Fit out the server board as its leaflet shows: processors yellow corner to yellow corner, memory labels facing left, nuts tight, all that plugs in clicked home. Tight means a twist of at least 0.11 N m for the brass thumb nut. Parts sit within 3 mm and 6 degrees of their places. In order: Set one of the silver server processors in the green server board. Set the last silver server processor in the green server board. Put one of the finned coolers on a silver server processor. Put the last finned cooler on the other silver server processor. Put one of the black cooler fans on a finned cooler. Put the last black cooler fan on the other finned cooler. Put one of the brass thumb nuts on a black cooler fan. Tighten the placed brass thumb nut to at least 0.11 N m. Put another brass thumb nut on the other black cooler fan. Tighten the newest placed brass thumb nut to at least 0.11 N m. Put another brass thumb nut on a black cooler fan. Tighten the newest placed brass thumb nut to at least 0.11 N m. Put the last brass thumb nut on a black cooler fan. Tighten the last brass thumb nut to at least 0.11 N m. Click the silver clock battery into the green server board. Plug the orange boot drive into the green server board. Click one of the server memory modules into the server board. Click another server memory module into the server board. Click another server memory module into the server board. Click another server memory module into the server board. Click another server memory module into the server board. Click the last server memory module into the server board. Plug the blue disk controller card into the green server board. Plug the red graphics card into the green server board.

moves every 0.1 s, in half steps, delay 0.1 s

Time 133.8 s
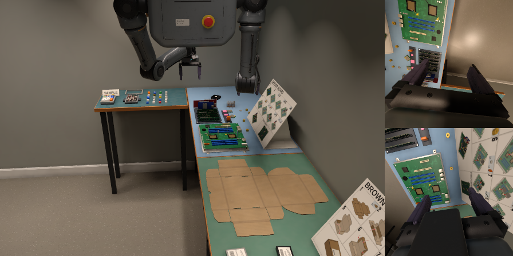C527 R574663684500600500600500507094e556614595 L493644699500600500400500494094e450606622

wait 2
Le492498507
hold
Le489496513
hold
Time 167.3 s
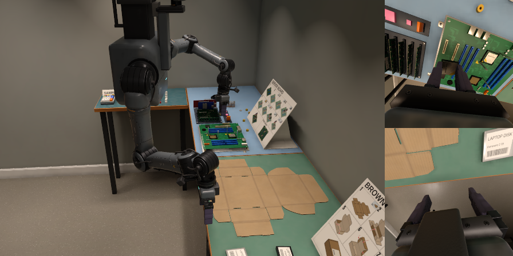C527 R507703483500600500514500401094e447679542 L539698694498600500504500400033e491602740

L476484442498580501500
L474484443498580501500
L474486443499578498500
L475486445499578498500
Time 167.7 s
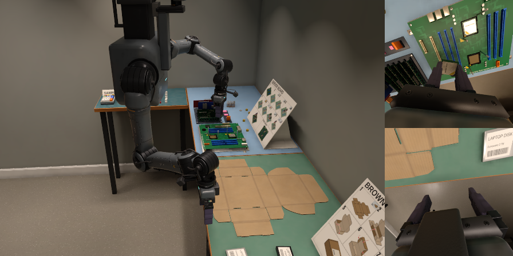C527 R508703483500600500514500401094e447679542 L534695682498600500452499412033e494603738

L474486443497580499500e532492484
L476488442497578499500e542476477
L477494444500578500500e553472471
L476522447500574500500e551494468
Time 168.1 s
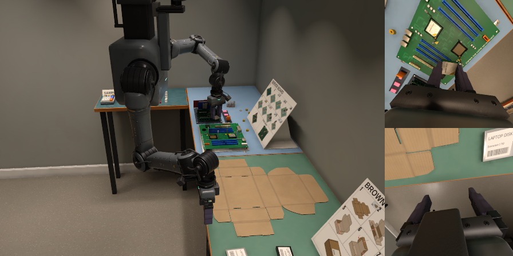C527 R507703483500600500514500401094e447679542 L528692670500600500411500455033e502602735

L478550455500564500500e544520465
L486576471500538500500e529538474
L494588490499514498500e511542484
L499572498499504498500e500538493
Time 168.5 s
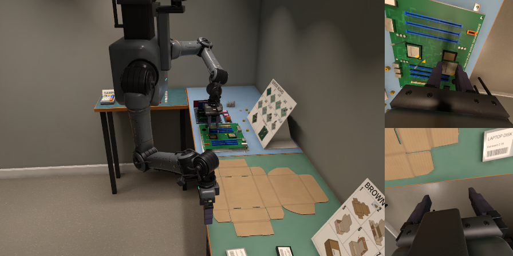C527 R507703482500600500514499401094e447679542 L525705662500600500400500493033e512604727

L501546502
L501524502
L500512500
hold
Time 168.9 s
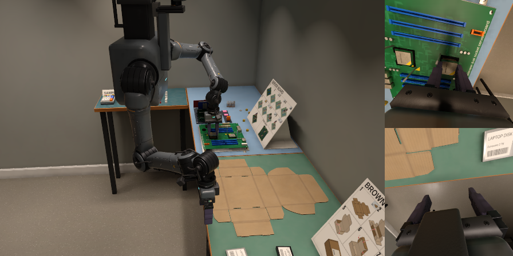C527 R507703483500600500514500401094e447679542 L524714662500600500400500494033e512610726

hold
L501500502
hold
hold
L500506500
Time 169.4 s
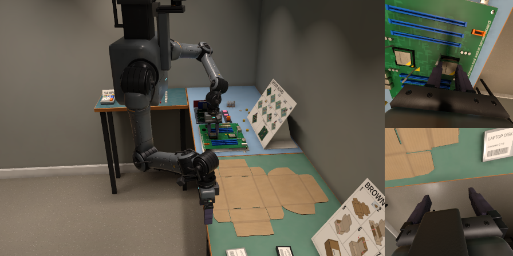C527 R507703483500600500514500401094e447679542 L525714662500600500400500494033e512611726

L500512500501500502500
L500512500
L500510500
L500508500
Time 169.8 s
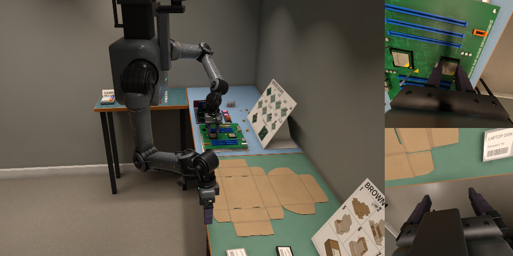C527 R507703483500600500514500401094e447679542 L525716662500600501400500494033e512612725

hold
hold
L500500500
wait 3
L500500500500500500510
L500500500500500500509
hold
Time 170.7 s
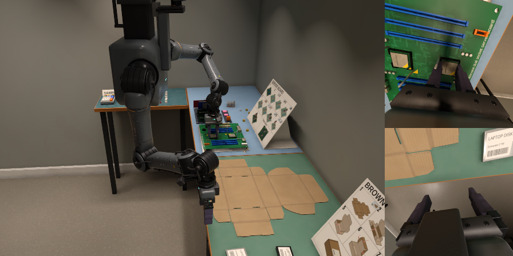C527 R507703483500600500514500401094e447679542 L525717662500600501400500494033e512612725

hold
hold
hold
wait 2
L500466500
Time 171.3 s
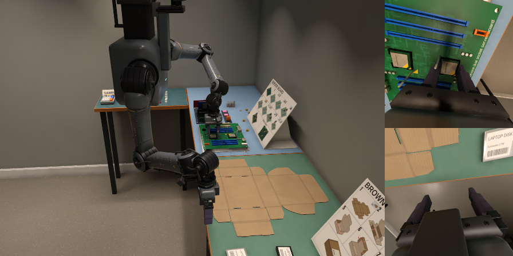C527 R507703483500600500514500401094e447679542 L525717662500600501400500494042e512612725

L501432502
L502414511500498500500
L500410521500494500503
L498428548501484497500
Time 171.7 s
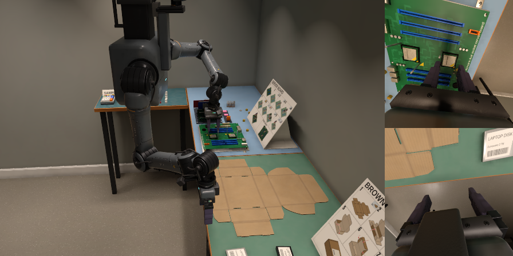C527 R508703483500600500514500401094e447679542 L525705662500600500400500493042e510607728

L496452576501476497506
L497478594500472496500
L499498600500468496500
L497506602500468496500
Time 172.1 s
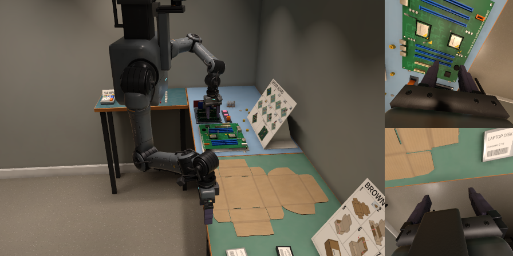C527 R507703483500600500514500401094e447679542 L525693677503600500403503477048e494600739

L499508600499468494505
L498506603499468494500
L498506603499468494503
L499506600497470495500e418488506
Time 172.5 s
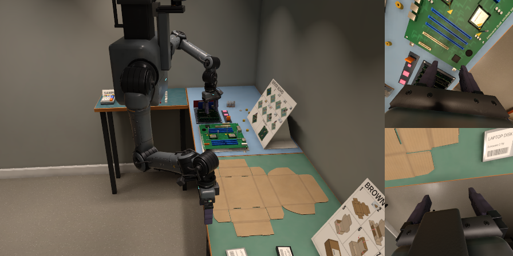C527 R507703483500600500514500401094e447679542 L524695700506600501411506454053e471596746

L499506600497470495500e428494503
L499506600499468494500e438494501
L499506600497468495505e448494498
L499506600497468495500e460496498
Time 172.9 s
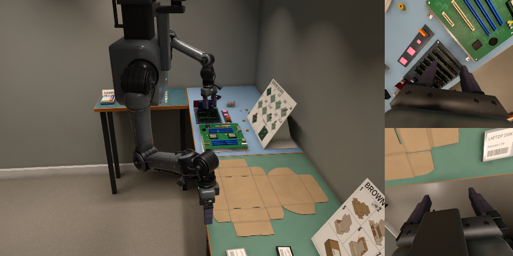C527 R507703483500600500514500401094e447679542 L524696723511599501425508434056e455594747

L500506602497468495503e466498497
L497506602497470495500
L499504600496470493503
L499504600496468493500
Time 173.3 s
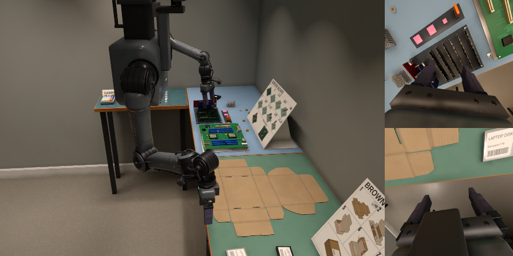C527 R507703483500600500514500401094e447679542 L523697745514599500444508418064e448594747

L499506600494468494500e501506502
L499506600494470494500e507510500
L499506600497470495505e515510503
L499506600495470496500
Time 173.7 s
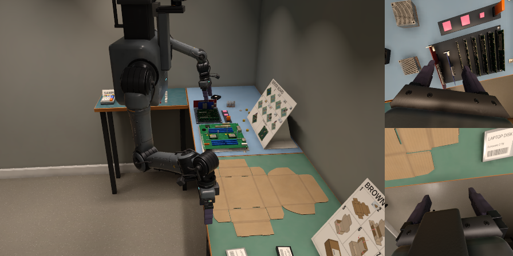C527 R507703483500600500514500401094e447679542 L523699768519598500465506406067e448595747

L499506600494470494503
L499506600494468494500
L498512596494470494500
L500534579495476496500
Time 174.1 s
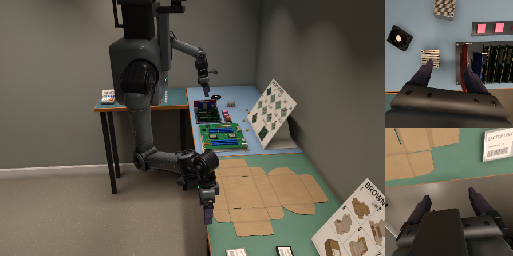C527 R507703483500600500514500401094e447679542 L522700790523597500489503401075e456596747

L499556558498482497500
L501558530
L498548508
L497528499
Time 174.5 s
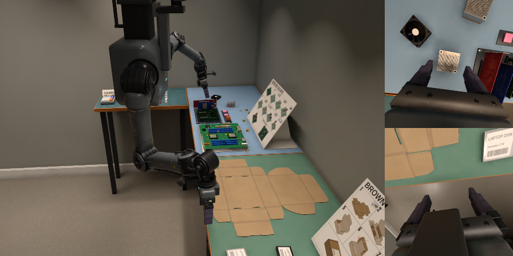C527 R508703483500600500514500401094e447679542 L523710803525597501502500400075e471600746

L499510498500498500500
hold
L500500500
L500502500
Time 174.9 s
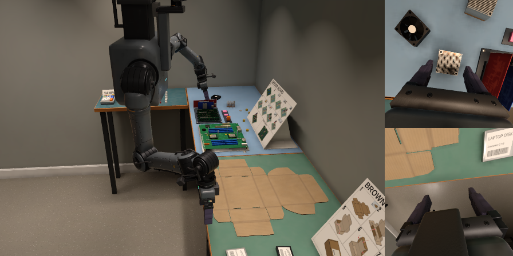C527 R507703483500600500514500401094e447679542 L522713803525597501503500400075e473601746

L504514502500502500500
L508528502
L511534498
L508530498e517530493
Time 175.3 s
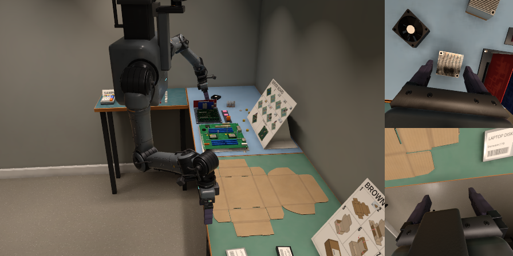C527 R507703483500600500514500401094e447679542 L523716804525597500502500400075e476603745

L503516501
L497506502
hold
L502500499500500500479
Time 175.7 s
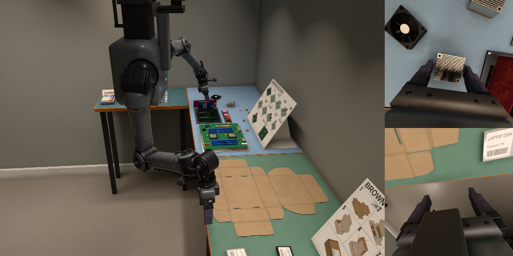C527 R507703483500600500514500401094e447679542 L524720803525597500502500400075e478607744

hold
hold
hold
hold
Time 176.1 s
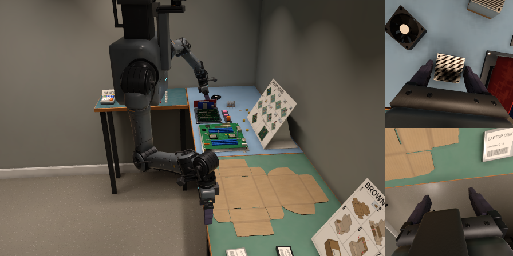C527 R507703483500600500514500401094e447679542 L524720803525597500502500400071e478607744

hold
hold
L500500500500500500494
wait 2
L501462502
L501426502
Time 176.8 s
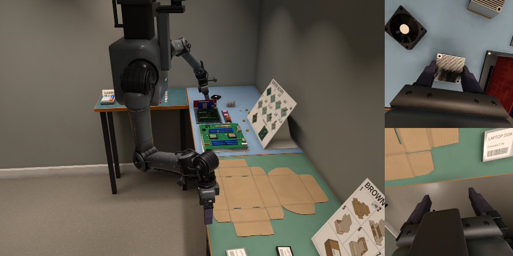C527 R507703483500600500514500401094e447679542 L524720803525597501502500400059e478607744

L500402496500502500500
L499400475501508502500
L499420443499518503500
L499446415500526504500
